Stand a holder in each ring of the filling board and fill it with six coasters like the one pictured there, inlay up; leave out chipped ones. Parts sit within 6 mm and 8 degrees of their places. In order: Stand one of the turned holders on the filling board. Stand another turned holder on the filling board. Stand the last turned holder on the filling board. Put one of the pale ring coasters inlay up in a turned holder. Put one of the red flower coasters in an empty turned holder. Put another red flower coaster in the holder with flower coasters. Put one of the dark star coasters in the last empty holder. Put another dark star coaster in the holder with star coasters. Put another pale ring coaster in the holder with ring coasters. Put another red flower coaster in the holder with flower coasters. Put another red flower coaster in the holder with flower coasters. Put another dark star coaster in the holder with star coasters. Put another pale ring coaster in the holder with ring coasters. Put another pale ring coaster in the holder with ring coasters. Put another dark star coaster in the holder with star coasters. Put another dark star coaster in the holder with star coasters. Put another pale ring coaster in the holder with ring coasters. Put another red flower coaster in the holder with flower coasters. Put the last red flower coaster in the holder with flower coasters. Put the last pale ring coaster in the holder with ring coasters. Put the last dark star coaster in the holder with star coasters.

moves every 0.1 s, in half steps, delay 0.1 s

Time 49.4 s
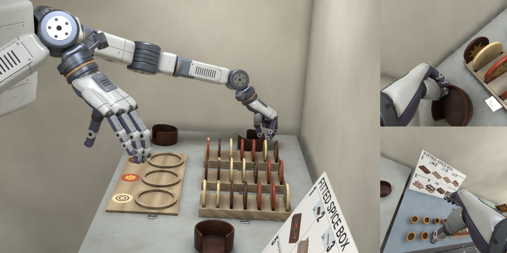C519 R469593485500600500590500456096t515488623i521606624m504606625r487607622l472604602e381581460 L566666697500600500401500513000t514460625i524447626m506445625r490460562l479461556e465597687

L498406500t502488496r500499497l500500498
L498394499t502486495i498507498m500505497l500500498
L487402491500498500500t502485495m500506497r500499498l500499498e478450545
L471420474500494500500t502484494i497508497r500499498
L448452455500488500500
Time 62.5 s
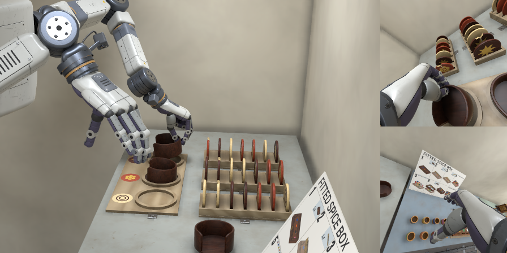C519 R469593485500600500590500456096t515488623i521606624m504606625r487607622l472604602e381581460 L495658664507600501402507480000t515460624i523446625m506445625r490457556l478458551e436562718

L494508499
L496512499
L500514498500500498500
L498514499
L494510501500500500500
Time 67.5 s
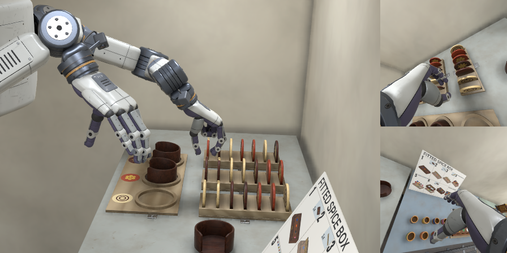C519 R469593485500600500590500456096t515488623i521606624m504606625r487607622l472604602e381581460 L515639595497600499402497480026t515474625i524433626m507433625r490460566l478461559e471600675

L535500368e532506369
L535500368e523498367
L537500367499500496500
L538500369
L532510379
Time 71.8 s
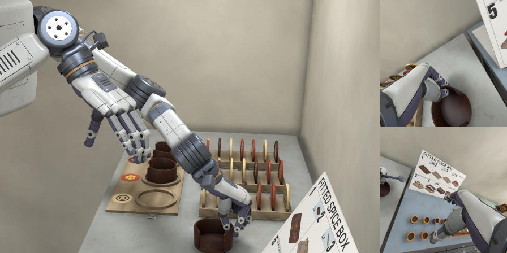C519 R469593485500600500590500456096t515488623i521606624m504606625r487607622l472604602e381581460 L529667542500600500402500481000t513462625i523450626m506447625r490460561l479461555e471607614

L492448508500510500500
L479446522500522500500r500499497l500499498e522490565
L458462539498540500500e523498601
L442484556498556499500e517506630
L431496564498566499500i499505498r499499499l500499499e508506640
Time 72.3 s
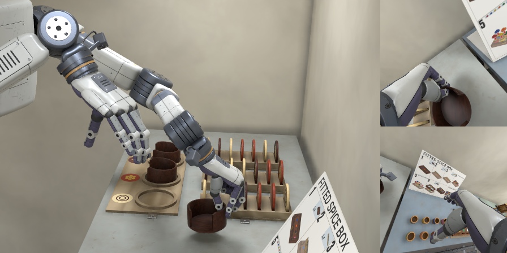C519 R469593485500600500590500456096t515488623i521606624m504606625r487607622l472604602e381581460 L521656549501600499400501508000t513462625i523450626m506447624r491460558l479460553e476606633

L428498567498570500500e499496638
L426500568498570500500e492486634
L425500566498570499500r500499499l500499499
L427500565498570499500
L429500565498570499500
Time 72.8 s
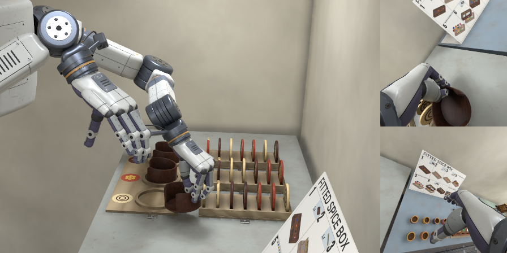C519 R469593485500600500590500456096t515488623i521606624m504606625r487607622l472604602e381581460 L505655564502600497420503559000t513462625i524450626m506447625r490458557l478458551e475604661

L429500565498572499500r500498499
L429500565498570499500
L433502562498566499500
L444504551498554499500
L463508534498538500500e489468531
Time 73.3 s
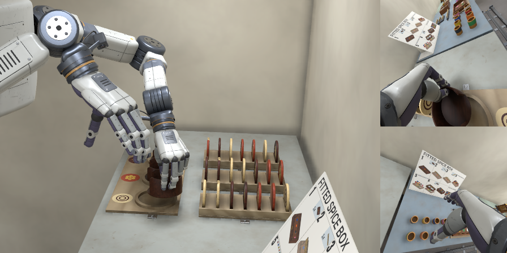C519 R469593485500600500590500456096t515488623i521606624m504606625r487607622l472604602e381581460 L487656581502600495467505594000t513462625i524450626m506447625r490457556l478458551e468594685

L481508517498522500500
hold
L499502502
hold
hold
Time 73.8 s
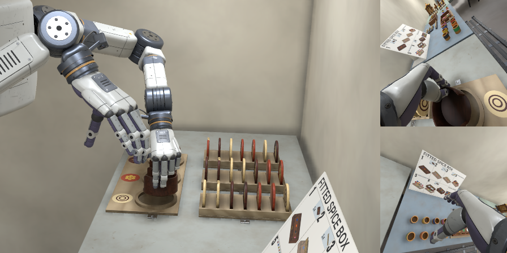C519 R469593485500600500590500456096t515488623i521606624m504606625r487607622l472604602e381581460 L483657584501600494480507598000t513462625i524450626m506447625r490457556l478458551e466590690

L500500500500494502500
L498502500499488502500
L497502503494480501500t505483494m500506497
L497502505492478502500
L497504505492482502500
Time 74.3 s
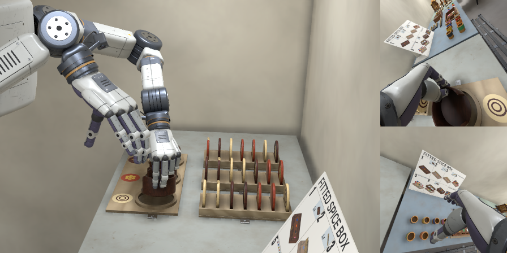C519 R469593485500600500590500456096t515488623i521606624m504606625r487607622l472604602e381581460 L482657584501600491471509595000t514462625i524450626m506447624r490457556l478458551e465591691

L497506503494488501500
L498510500
L500514500
L500514502
L499514506
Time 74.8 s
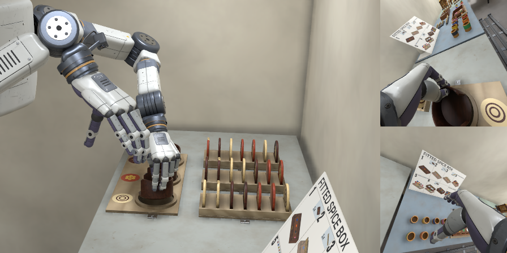C519 R469593485500600500590500456096t515488623i521606624m504606625r487607622l472604602e381581460 L482660585500599488464511592000t514462625i524450626m506447624r490457556l478458551e463593692

L500510508502500500500
L499508506504500501500
L500508500509500502500
L501512496515500502500
L500516492517500502500
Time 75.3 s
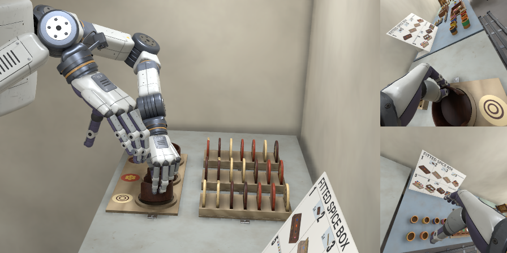C519 R469593485500600500590500456096t515488623i521606624m504606625r487607622l472604602e381581460 L482662586500600492464507593000t514462625i524450626m506447624r490457556l478458551e463594692

L500516492517500502500
L501512494513500501500
L501508496511500501500t506483494
hold
L500502498
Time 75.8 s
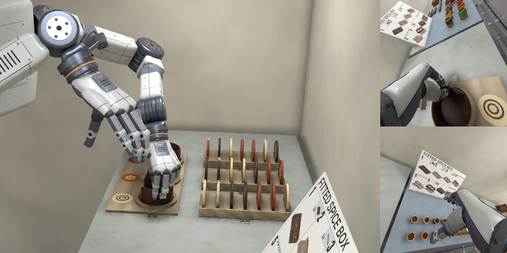C519 R469593485500600500590500456096t515488623i521606624m504606625r487607622l472604602e381581460 L482665584498600504463496593000t514462625i524450626m506447624r490457556l478458551e467596685

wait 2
Lt504487496i499502499m499504498
Lt501495499i500501500m500502499
Lt500501500i500499501m500499500
Lt500503500i500495501m500497500
Lt501505500m500495500
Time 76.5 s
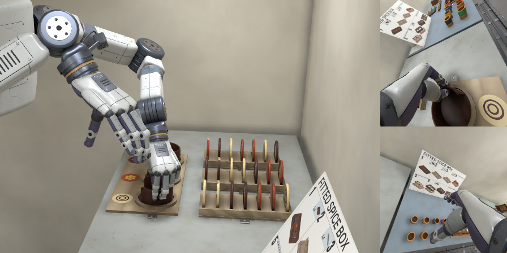C519 R469593485500600500590500456096t515488623i521606624m504606625r487607622l472604602e381581460 L482665584498600504464495593001t514464625i524449626m506446625r490457556l478458551e467596685

Lt501513499i501483499m500486500r500502504l501502502
Lt501509500i501479499m500489501l500501503
Lt501505500i500485499r500502507l501502506
Li500495499r500500504l500501503
Li500502500r500500502l501502503
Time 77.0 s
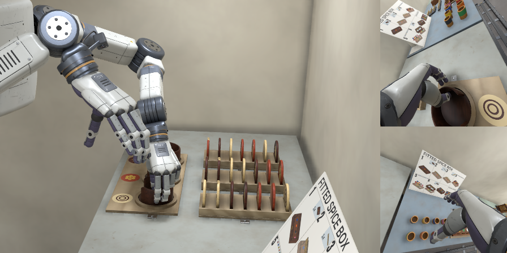C519 R469593485500600500590500456096t515488623i521606624m504606625r487607622l472604602e381581460 L482665584498600504463495593028t515475625i524430626m506433625r490459560l478460554e467596685

Lr500500502l500501503
hold
L500498500r500500502
Lr500500502
L500496500
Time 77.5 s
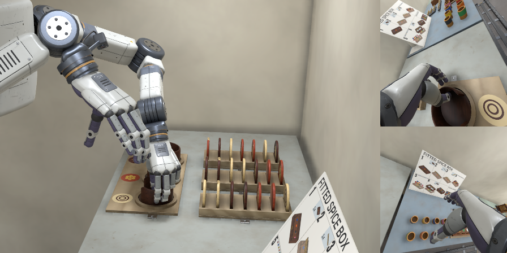C519 R469593485500600500590500456096t515488623i521606624m504606625r487607622l472604602e381581460 L482665584498600504463496593026t515474625i524432625m506433625r490459564l478461559e467596685

L500486500r500501501
L500474500
L500472500
L500476500
L500486500
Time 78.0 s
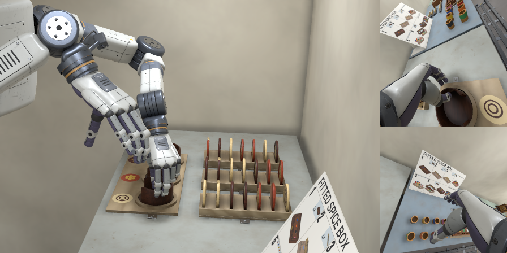C519 R469593485500600500590500456096t515488623i521606624m504606625r487607622l472604602e381581460 L482660584498600504463496593026t515474625i524432625m506433625r490460566l478461559e467595685

hold
hold
hold
R500496500 L500496500
R500484500e500484500 L500484500e502480500
R500466500e500466500 L500466500e502462500
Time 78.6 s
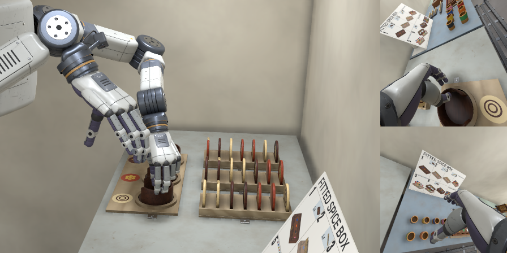C519 R469592485500600500590500456096t515488623i521606624m504606625r487607622l472604602e381581460 L482659584498600504463495593026t515474625i524432625m506433625r490460566l478461559e467594686

R500450500e500452500 L500450500e500450502
R498444500e502448500 L499444502e500450502
R500450500e502454500 L498450500e500454502
R500456500e502458500 L500458500e500458500
R502460500e500460500 L500462500e500460500
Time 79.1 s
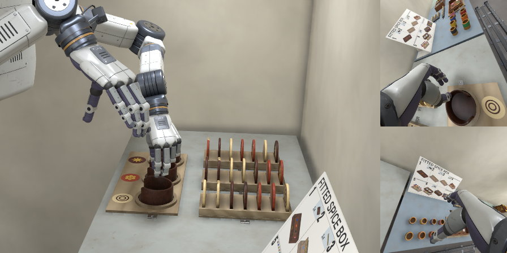C519 R469580485500600500590500456096t515488623i521606624m504606625r487607622l472604602e381570460 L482646584498600504463496593026t515474625i524432625m506433625r490460566l478461559e468583686

R500462500e500460500 L500462500e500460500
R500472500e496466501 L500470500e500464498
Re496480499 Le499478496
R500498500
L500502500
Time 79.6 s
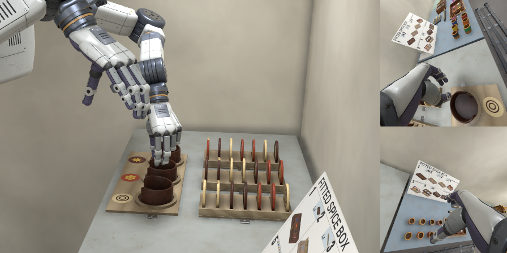C519 R469573485500600500590500456096t515488623i521606624m504606625r487607622l472604602e381561460 L482639584498600504464496593026t515474625i524432625m506433625r490460566l478461559e468573686

hold
hold
Lt500497500i500502500m500501500
L508500500500490498500t500494500i500505500m500505500
L525500500500478498500t500497500i500503500m500503500
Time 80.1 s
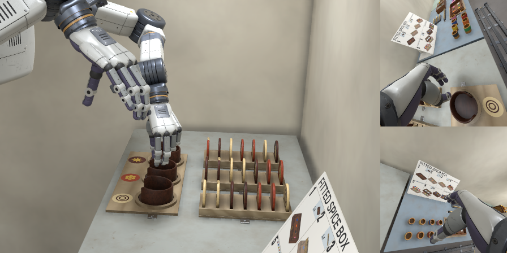C519 R469573485500600500590500456096t515488623i521606624m504606625r487607622l472604602e381561460 L482639584498600504463496593024t515473625i524433626m506433625r490460566l478461559e468574686

L562502499500464500500t500494498i499503499m500503499
L597502499500452498500t500499500i500501500m500501500
L621504499500448498500t500494498i500503499m500503499
L634504500500448498500t501490498i500505499m500505499r500500497l501499498
L640500499499450496500t501487496i499507498m500506498l501499497
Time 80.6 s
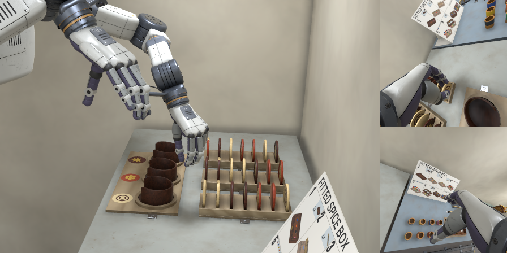C519 R469573485500600500590500456096t515488623i521606624m504606625r487607622l472604602e381561460 L504640584498600503432496573012t515466624i524438625m506438625r490460566l478461559e469576682

L640498499499450496500r500500497e525506444
L640500499499452496500t499509502i500497501m500497501r500500502l500500502e527504436
L638504499499452496500i501495502m500495502r500500502l500501502e527506425
L638510499499452496500l500500502
L636516500499454496500r500500501l500500501
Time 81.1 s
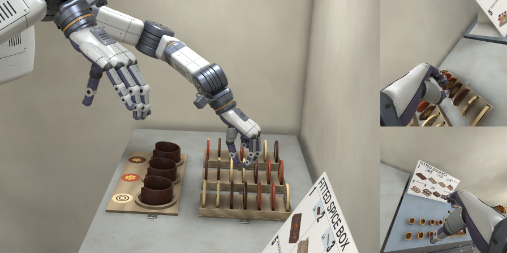C519 R469573485500600500590500456096t515488623i521606624m504606625r487607622l472604602e381561460 L539641584499600501407498537011t515466624i524439625m506439625r490460565l479461558e475579666

L623522499500458498500l500500501
L609526498499462496500
L574536498499474496500
L539546499501486498500
L515550501501496498500
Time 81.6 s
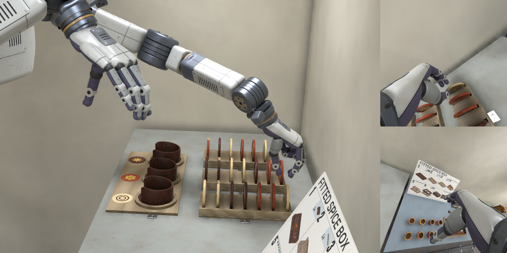C519 R469573485500600500590500456096t515488623i521606624m504606625r487607622l472604602e381561460 L566648584499600500400499507014t515468624i524439625m506438625r490460566l479461559e479581640

L504546501
L500536502
L500524498
L501512498
hold
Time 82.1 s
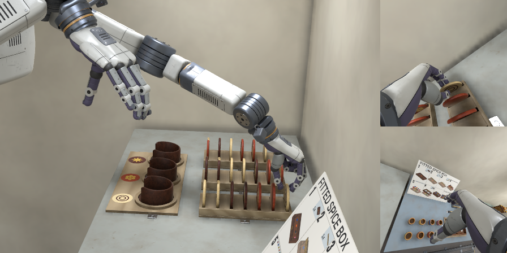C519 R469573485500600500590500456096t515488623i521606624m504606625r487607622l472604602e381561460 L567657584500600501400500506014t515468624i524439625m506438625r490460566l479461559e477584631

hold
hold
Lt500496500i500505500m500505500
hold
Li500506500m500505500
Lt500497500i500506500m500505500
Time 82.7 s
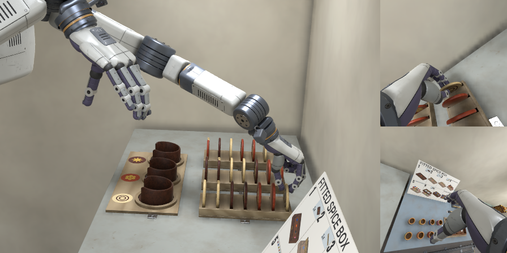C519 R469573485500600500590500456096t515488623i521606624m504606625r487607622l472604602e381561460 L567658584500600500400500506007t515465624i524443626m506442625r490460566l479461559e477584630

Lt500497500i500506500m500505500
Lt500501500i500501499m500505499
Lt500496499i499503499m500502499
Lt501490497i498505498m500503498r500500498l500500498
L498498500t501484495i498508497m499505497r500500497l501500497
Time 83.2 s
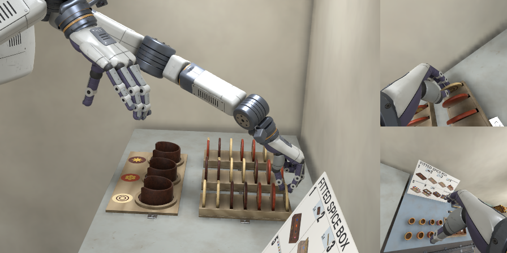C519 R469573485500600500590500456096t515488623i521606624m504606625r487607622l472604602e381561460 L567657584500600500400500506004t515465624i524446626m506446626r490460566l479461559e477584630

L498488500
L500472500i498509497m499507497r500500497l501499497
L500436500r500500497e515474537
L499408502l500500498e519462551
L484402502506512501500r500500497l500500498e517460560
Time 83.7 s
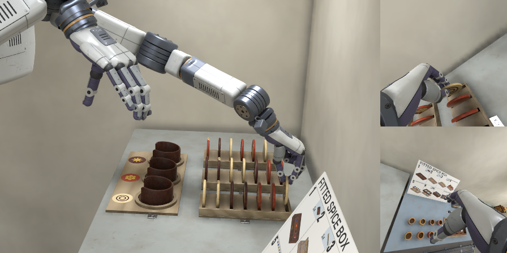C519 R469573485500600500590500456096t515488623i521606624m504606625r487607622l472604602e381561460 L567649584501600501400501506002t515464624i524447626m506446626r491460561l479460555e478582635

L466416502516528500500
L437446503531550499500m500507496r500499497l500499498
L410478503541568498500
L392500506549580498500
L389506509551584500500r499499499l500499499
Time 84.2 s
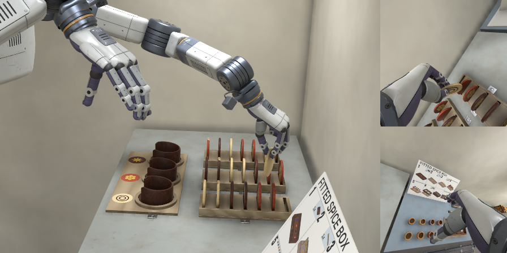C519 R469573485500600500590500456096t515488623i521606624m504606625r487607622l472604602e381561460 L552634585507597523410496543002t515464624i524447626m506446625r491459557l479460552e481574652

L385506510551586500500e496476550
L385508510551586500500e498472542
L385508512551586500500t502485495r500499499
L385508512553586499500
L384508514551586500500
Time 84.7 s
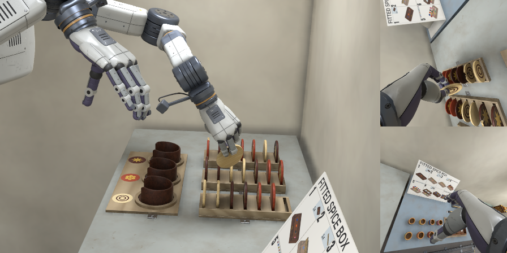C519 R469573485500600500590500456096t515488623i521606624m504606625r487607622l472604602e381561460 L524634589538579548462466586002t515464624i524447626m506446625r490458556l478459551e479569664

L384510514551586500500
L389514517551584498500
L395518516551582498500e506488490
L399524517549580498500e508490482
L403530516547578499500
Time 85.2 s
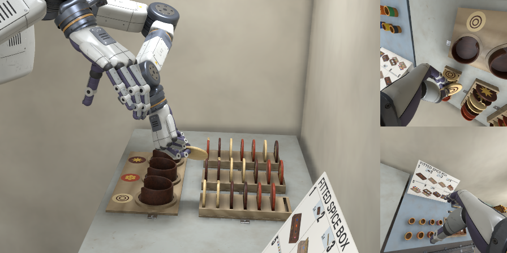C519 R469573485500600500590500456096t515488623i521606624m504606625r487607622l472604602e381561460 L497637593573557537521429567002t515464624i524447626m506446625r490458556l478459551e479566667

L405534517547576499500
L411534516545572499500
L428540516541564498500
L449546512533554500500
L473544507523538501500
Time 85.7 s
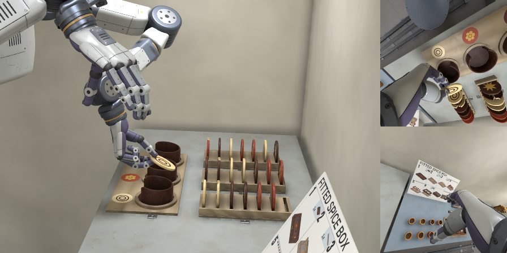C519 R469573485500600500590500456096t515488623i521606624m504606625r487607622l472604602e381561460 L474647596588547501547412508002t515464624i524447626m506446625r490458556l478459551e481569657

L490534502515522501500
L498520500
L500508500
hold
hold
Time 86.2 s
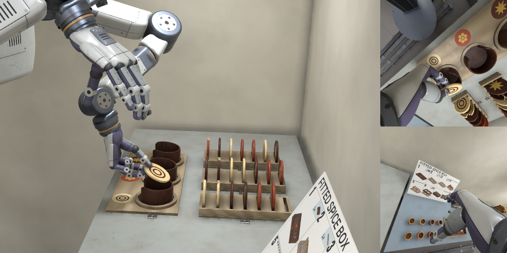C519 R469573485500600500590500456096t515488623i521606624m504606625r487607622l472604602e381561460 L473652596588547496547412498002t515464624i524447626m506446625r490458556l478459551e481571655

L500506500498500500500
L500516500
L499528502497500503500
L498534500497498503500e498512499
L498536500497498503500
L498536500495498503500
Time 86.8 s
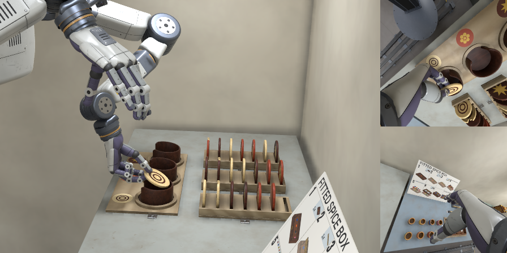C519 R469573485500600500590500456096t515488623i521606624m504606625r487607622l472604602e381561460 L473658596587548495548413500002t515464624i524447626m506446625r490458556l478459551e480574655

L500532502
L502526501
L502518500
L504510499
Lt503485495r500499500
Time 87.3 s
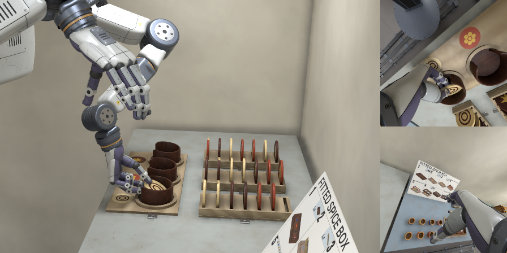C519 R469573485500600500590500456096t515488623i521606624m504606625r487607622l472604602e381561460 L473664596587549495550413502002t515464624i524447626m506446625r490458556l478459551e479577655

hold
hold
L500500500499500502500t501492498i499504499m500503499
L500502500499500504500t499500500i500501500m500501500r500501500
Lt500502500i500498500m500498500
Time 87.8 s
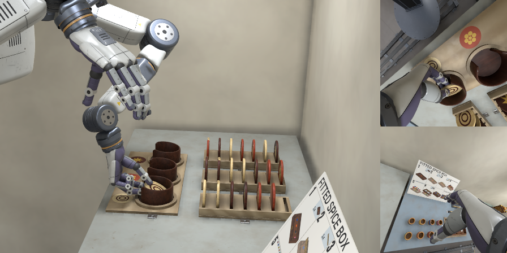C519 R469573485500600500590500456096t515488623i521606624m504606625r487607622l472604602e381561460 L473665596586550495550414502003t515464624i524446626m507446626r490457556l478459551e479577655

L500502500501500504500t500504499i500494500m500496499
L500502500501500506500t500506499i500488500m500492499r500501502l500501501
L498502500500500508500t500505500i500492499m500494500r500501504l500501504
L494502501499500506500t500501500i500497499l500501503
L488502501501500504500r500501506l501501505
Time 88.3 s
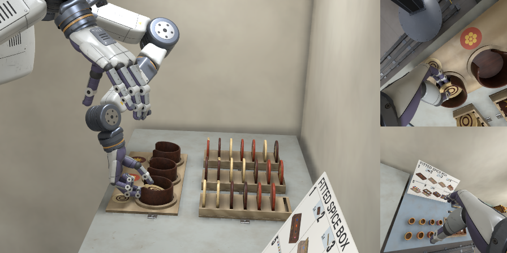C519 R469573485500600500590500456096t515488623i521606624m504606625r487607622l472604602e381561460 L473665596584555495555416502018t515470624i524437626m507438625r490459559l478460554e479576656

L478498501501500504500t500498500i500501500l501501504
L471488501r500500504l501501504
L471470501496492501500r500500502l500500502
L477450499492480500500r500500502
L491434496485462499500
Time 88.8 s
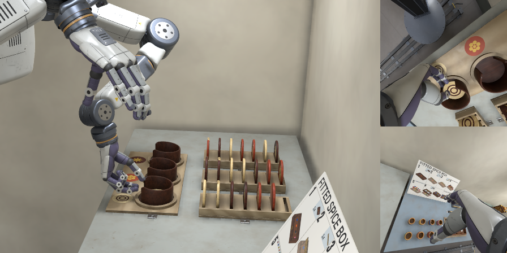C519 R469573485500600500590500456096t515488623i521606624m504606625r487607622l472604602e381561460 L467662597583556497556418505015t515468624i524438625m507438625r490460565l479461559e479576656

L506430492479444499500
L534438488471428499500e499486521
L558454486466416496500e497490523
L578464483464410495500e496496524
L586470483462406495500e495500520
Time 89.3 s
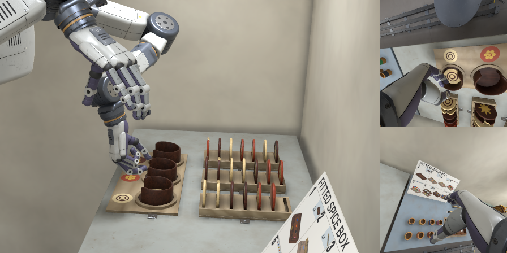C519 R469573485500600500590500456096t515488623i521606624m504606625r487607622l472604602e381561460 L476646595572559535533426558015t515468624i524438625m507438625r490460566l479461559e479573662

R500500500 L595472483460406495500e496500516
L597476482459408494500e496504509
L605480483457408492500e496506507
L616486484454408491500e497508503
L622492486452410489500e497512497
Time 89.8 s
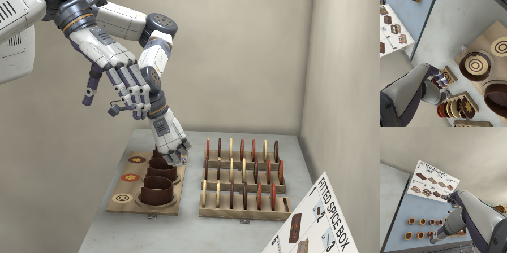C519 R469573485500600500590500456096t515488623i521606624m504606625r487607622l472604602e381561460 L498641592539573556473451583015t515468624i524438625m507438625r490460566l479461559e478574664

L627496487452410489500e498516490
L629500487452414489500e497520480
L631504486450418490500e499522471
L635510487449422492500e500522465
L635514487447428494500e502522456
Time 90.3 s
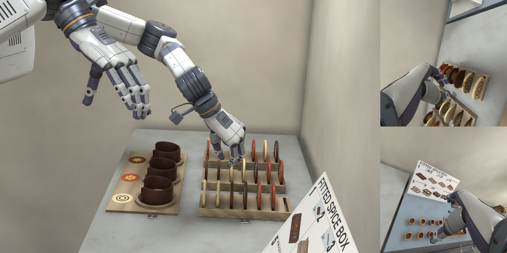C519 R469573485500600500590500456096t515488623i521606624m504606625r487607622l472604602e380561460 L530641588506593536415486550015t515468624i524438625m507438625r490460566l479461559e477578661

L629522489449436494500e502522448
L613528491457446494500
L572538493472464495500
L538548495484480496500
L514550497
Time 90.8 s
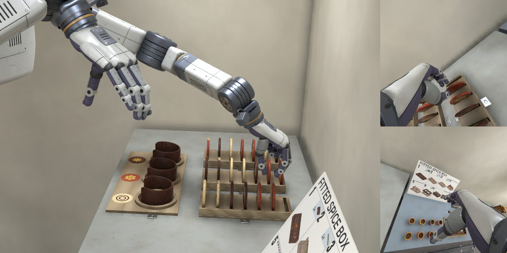C519 R469573485500600500590500456096t515488623i521606624m504606625r487607622l472604602e381561460 L557648585499600502400499507015t515468624i524438625m507438625r490460566l479461559e478583647

L503546497
L500536498
L500524500
L500512500500500500500
hold
